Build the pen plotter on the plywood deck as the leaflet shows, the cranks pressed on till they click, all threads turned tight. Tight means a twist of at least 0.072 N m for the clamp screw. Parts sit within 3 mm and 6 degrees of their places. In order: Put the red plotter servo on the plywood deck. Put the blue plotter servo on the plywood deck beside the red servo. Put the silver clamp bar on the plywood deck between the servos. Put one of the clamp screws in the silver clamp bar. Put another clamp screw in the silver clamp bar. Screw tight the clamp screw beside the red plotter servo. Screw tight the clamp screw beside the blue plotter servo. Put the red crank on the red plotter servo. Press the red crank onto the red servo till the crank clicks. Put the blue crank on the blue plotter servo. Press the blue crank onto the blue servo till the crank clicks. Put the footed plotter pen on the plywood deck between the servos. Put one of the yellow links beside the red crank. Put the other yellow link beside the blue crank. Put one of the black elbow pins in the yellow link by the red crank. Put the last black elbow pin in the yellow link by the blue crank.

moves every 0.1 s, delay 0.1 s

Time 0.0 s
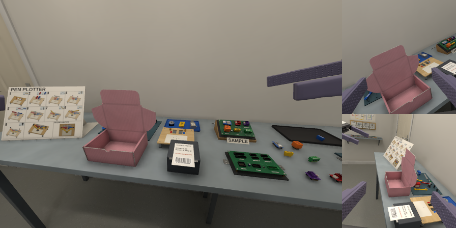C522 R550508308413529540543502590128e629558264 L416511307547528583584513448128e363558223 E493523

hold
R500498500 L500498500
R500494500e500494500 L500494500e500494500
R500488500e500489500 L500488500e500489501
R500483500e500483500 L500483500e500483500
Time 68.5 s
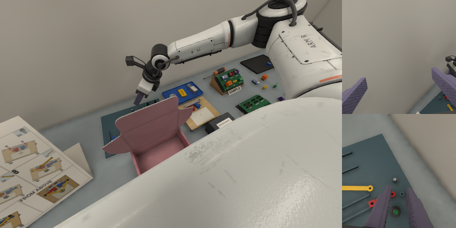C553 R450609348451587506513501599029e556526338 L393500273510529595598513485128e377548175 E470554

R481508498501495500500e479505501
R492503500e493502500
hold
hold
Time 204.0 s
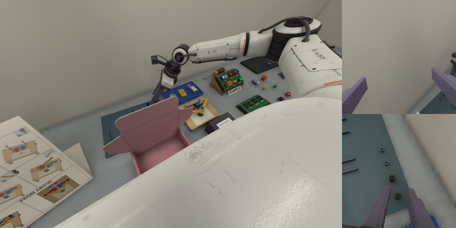C553 R475617362450587501502500600033e575535335 L393500273511528595598513485128e377548175 E470554

R500512500
R500506500
hold
hold
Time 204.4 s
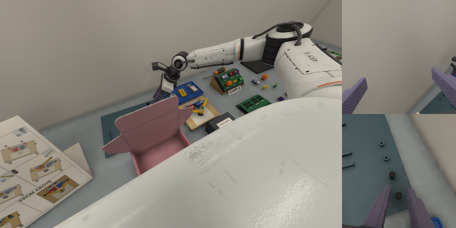C553 R475620362450587501502500600033e574536336 L393500273511528595598513485128e377548174 E470554

R500499500500500500467
hold
hold
hold
hold
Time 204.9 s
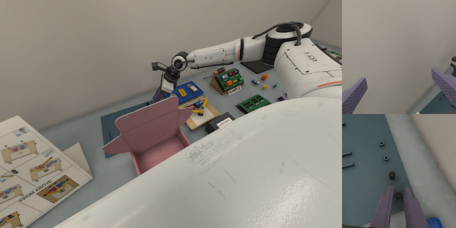C553 R475620362450587501502500600012e574536336 L393500273511528595598513485128e377548174 E470554

hold
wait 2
R500495500
R500490500
R500488500
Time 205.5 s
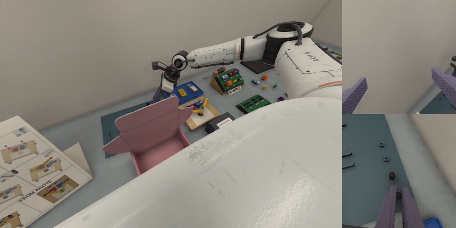C553 R475618362450587501502500600011e575535335 L393500273511528595598513485128e377548174 E470554

R501487500
R507483497
R515479492
R527476486
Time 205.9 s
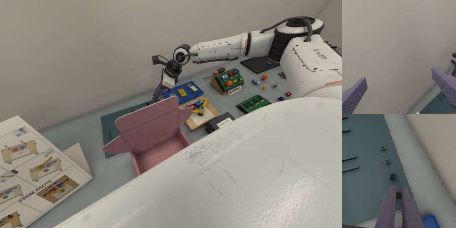C553 R478611360450587501502500600011e580532334 L393500273511528595598513485128e377548174 E470554

R537476482
R542481479
R544486478
R545491478
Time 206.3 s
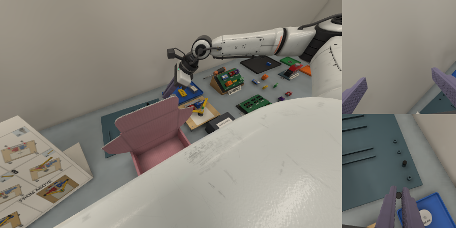C553 R495602352450587502502499600011e598531324 L393500273511528595598513485128e377548174 E470554

R546496478
R547502478
R545505479
R535506483
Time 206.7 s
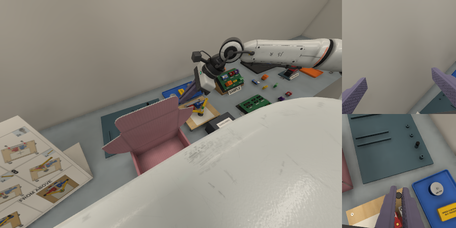C553 R515602342450586502502499600011e615534307 L393500273511528595598513485128e377548175 E470554

R524505489499499499500
R512503495
R504501499
hold
